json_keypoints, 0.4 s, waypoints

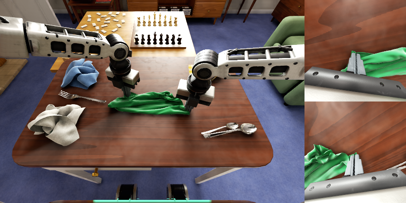R 400 -138 813, 1 0 -100, -31 -95 -1, 2. L 476 104 814, 0 -1 -100, -43 -91 1, 2. Base. Head 0 54. Camera 112 0 1260, 58 0 -81, 0 -100 0
{"right": {"points": [399.3, -138.3, 933.3, 403.4, -127.3, 813.4, 396.7, -148.2, 813.2]}, "left": {"points": [475.9, 105.0, 933.5, 471.2, 94.2, 813.6, 480.5, 113.9, 813.5]}, "base": [0.0, 0.0, 0.000], "head": [0.000, 0.950]}

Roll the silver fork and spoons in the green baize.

{"right": {"points": [401.5, -136.1, 941.6, 404.9, -125.5, 821.5, 397.6, -147.8, 821.6]}, "left": {"points": [476.0, 103.2, 941.7, 470.2, 91.9, 821.8, 480.7, 113.7, 821.7]}, "base": [-0.1, 0.0, 0.000], "head": [0.002, 0.952]}
